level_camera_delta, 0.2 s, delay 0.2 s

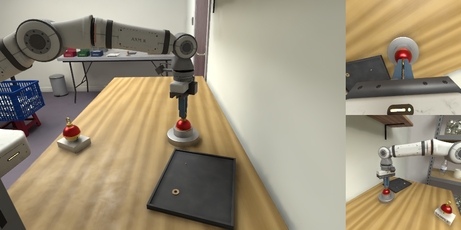R 31 297 635, 0 100 1, 41 -1 91, 4. Camera 1272, -1 43 90, 100 1 0

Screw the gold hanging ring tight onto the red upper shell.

R501512499499505501496
